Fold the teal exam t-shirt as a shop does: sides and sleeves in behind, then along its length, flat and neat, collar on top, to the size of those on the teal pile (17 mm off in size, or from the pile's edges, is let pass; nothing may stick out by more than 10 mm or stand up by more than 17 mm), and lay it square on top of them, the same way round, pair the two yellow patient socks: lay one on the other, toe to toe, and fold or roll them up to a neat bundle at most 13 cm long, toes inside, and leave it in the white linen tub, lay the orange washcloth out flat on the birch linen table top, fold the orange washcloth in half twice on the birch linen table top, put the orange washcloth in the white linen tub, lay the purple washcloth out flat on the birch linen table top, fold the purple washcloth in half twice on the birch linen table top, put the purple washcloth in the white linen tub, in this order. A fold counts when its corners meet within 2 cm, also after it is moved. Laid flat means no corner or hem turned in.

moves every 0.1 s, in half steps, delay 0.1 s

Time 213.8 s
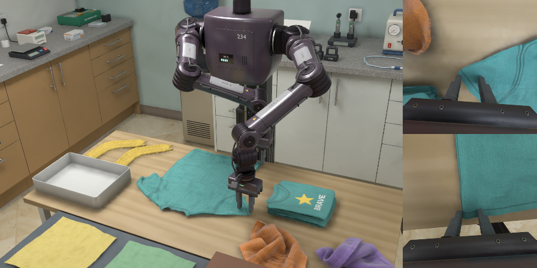C528 R545744635500600500411500546031e478645636 L525744559500600500416500554034e583633582

R494502504 L495502496498500499500
R494504504 L496502498
R497502503
hold
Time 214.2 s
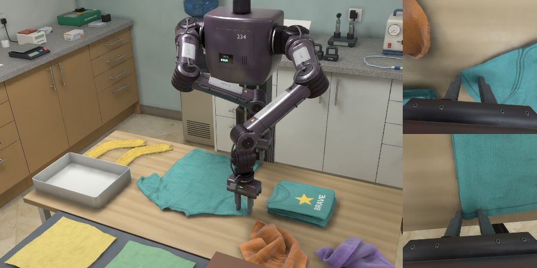C528 R543745635500600500411500546031e477645636 L524745557500600499416501554034e581633582

L501498503
hold
R499500502
R499502502 L499500502
L499502502
R499502502 L498502504
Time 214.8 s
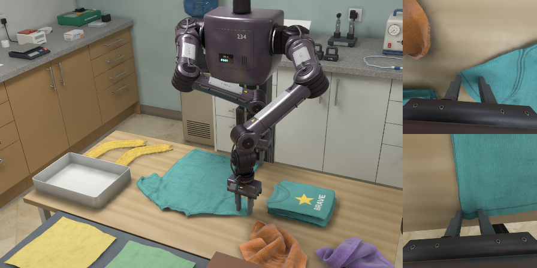C528 R544745635500600500411500546031e477646636 L525745557500600499416501554034e581633582

L498502504
hold
R499502502 L501502503
R499504502
L501504503
hold
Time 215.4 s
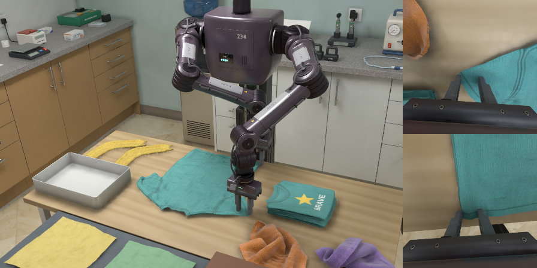C528 R544745635500600501411500546031e477646636 L525746557500600499416500554034e581634582

R499502502498498499500
hold
R499504502
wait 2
R498504504500500500495 L498504504500500500495
R497502503
R494502504 L496504505
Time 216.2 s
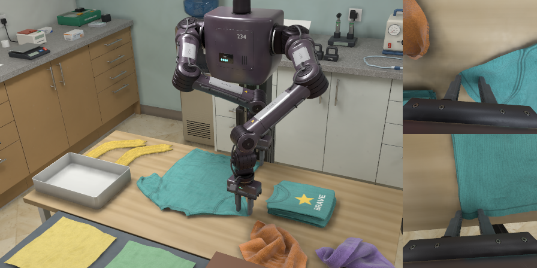C528 R544745635500600500411499546031e477646636 L525746557500600499416500554034e581634582

R493504506 L493502506
R491504505 L492502508
R493504506498502499495 L492504508500500500495
R493504506 L492504508
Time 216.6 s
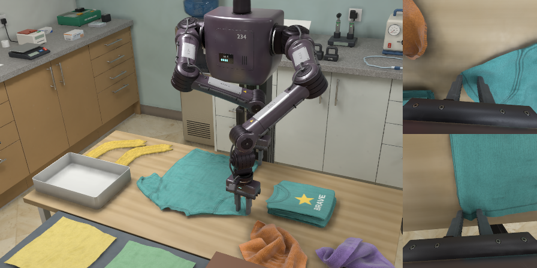C528 R543745636500600500411499546022e476645636 L523746558500600499416500554025e580634582

R493504506500500500495 L495504507500500500495
R493504506 L495502507
R493504506500500500495 L495504507500500500495
R491504505 L495504507
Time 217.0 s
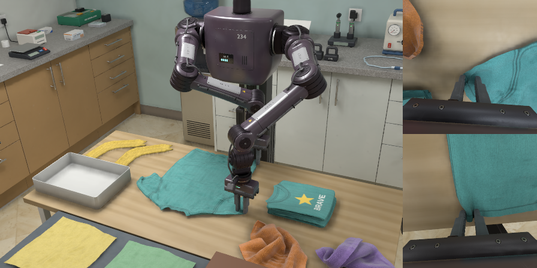C528 R542745636499600500411499546011e475646636 L522746558500600499416500554015e579634582

R494504504498500499497 L498504505500500500495
R497504503 L498504504
R499504502500500500497 L501504503501500498497
hold
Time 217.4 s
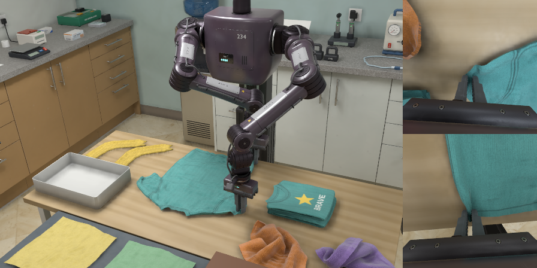C528 R541745637500600500411500546003e475645636 L522746559500600499416500554004e579634582

R499506502 L501504503500500500497
hold
R499504502500500500497
hold
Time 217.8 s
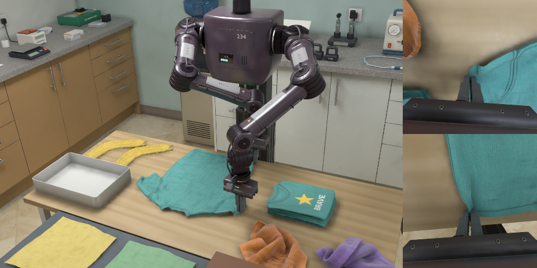C528 R541745637500600500411500546003e475645636 L522746559500600500416500554003e579634582

hold
R499502502497500497504 L501496503498500499504
R499500502 L498488504
R497498503497500497500 L497482503498498499500
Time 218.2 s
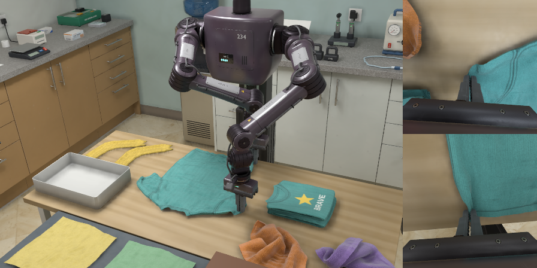C528 R541745636501600500411501546003e474645636 L522745559500600499416501554003e579634582

R497494503498500495500 L496476505497498501500
R498492505496500494500 L496474505497498501500
R498492505496500494500 L493474506
R498492504498500495500 L491472507496498498500
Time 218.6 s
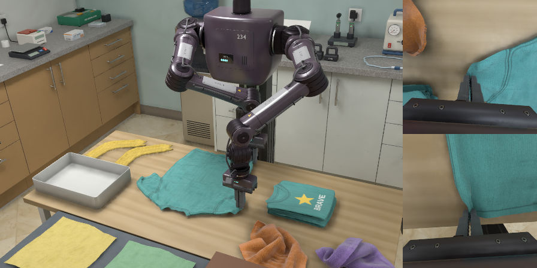C528 R541744637504600497411505546003e471645636 L521740559500600498415501552003e580632582

R497490503498500495500 L489472510
R494490504496500494500 L486472511496498500500
R495490507496500494500 L482472512496498500500
R493490506496500494500 L479472513496498500500
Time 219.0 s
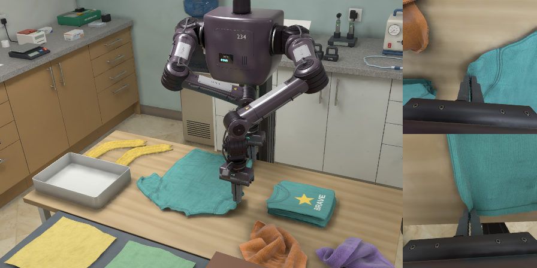C528 R540742637508600495412509546003e467644637 L518734561500600495414503551003e580629582

R493488506497500492500 L477472514
R491490505497500492500 L472472514496498500500
R491490507496500494500 L470474518494498499500
R490490509496500494500 L467478521
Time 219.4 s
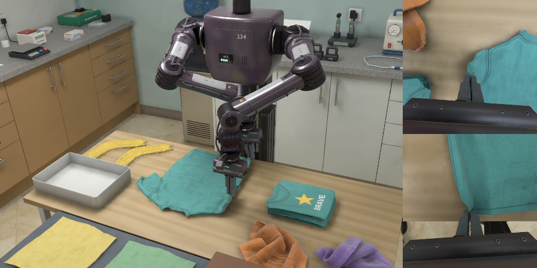C528 R538740638513599493412515546003e462643638 L513729563500600492413504550003e578627582

R490492509497500492500 L465480520496498498500
R489494506497500492500 L464482522496496500500
R489494506496500494500 L462484523496496500500
R488494508496500494500 L462488523494498499500
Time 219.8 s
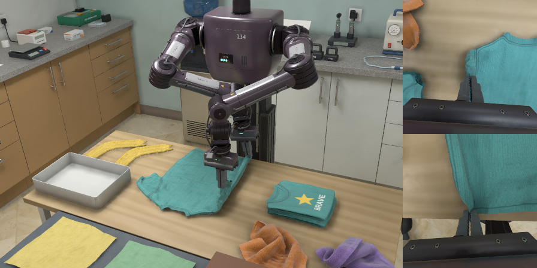C528 R536739639518598491413521545003e455642639 L505725568500599489412506548003e572626582

R487496510495500491500 L460492522494498499500
R487498510495500491500 L459494524496498500500
R487496510497500492500 L459498524496498500500
R488498508496500494500 L462502523496498500500
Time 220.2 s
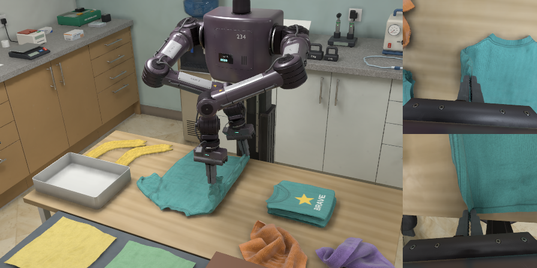C528 R533738640524596487414527544003e449642642 L496723572501599485412508546003e564626584

R488500508496500494500 L462506523496498500500
R491502507497500492500 L464508522496496500500e452506516
R491502507497500492500 L465510520496496500500
R491502507496500494500 L468514519496498500500
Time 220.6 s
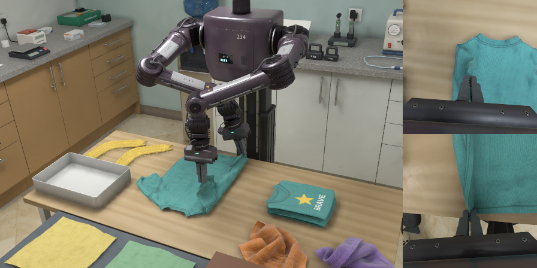C528 R531738641529595485416532544003e442642646 L488725576501598482411509544003e555627586

R493504506496500494500 L472518518496498500500
R494504504496500494500 L474520515494498499500
R493506506497500492500 L477520514496498500500
R495506507497500492500 L481522514496498500500
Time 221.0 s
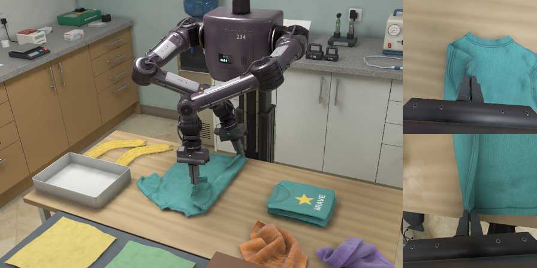C528 R529739642533593482418537543003e437642649 L481729580502598478410511542003e547630590

R496506505496500494500 L484522511496498500500
R497506503496500494500 L487524510496498500500
R499506502496500494500 L490524509496498500500
R499506502 L493522506
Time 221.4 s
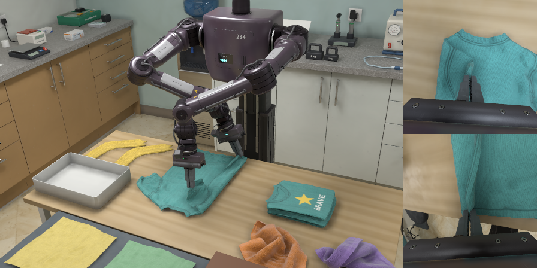C528 R527741643538590480420543542003e433643653 L477735582502597475409512540003e542634594

R499506502497500497500 L496520505498498499500
R499508502498500495500 L498520504497498501500
R501506503498500495500e488510519 L498520504496498500500
R502504501497500497500e486516522 L498518504
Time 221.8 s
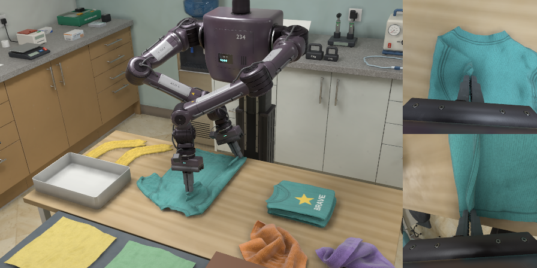C528 R527742643541589479421546541003e431645656 L476740582503596474409513539003e539637596

R502504501497500497500e487516520 L499514502498498499500
Re493508512 L502508501
hold
R502500501
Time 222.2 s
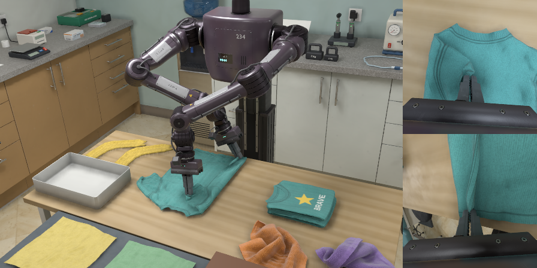C528 R527743643542588478422548540003e429648660 L475742583503596472408514538003e537639598

L504500502
hold
hold
R504500502 L504498502
L506498501
